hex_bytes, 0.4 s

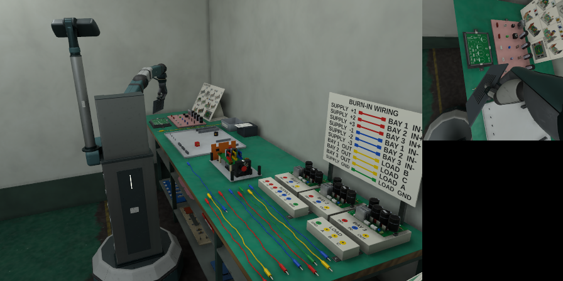R -403 485 2330, -30 80 -52, 40 60 69, 0, tips 36 62 111, 19 45 119, 5 35 74. Base. Camera 1527, -1 33 94, 100 3 0

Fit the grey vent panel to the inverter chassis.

800800800800800800FFF80080080080080080080080080055C800802
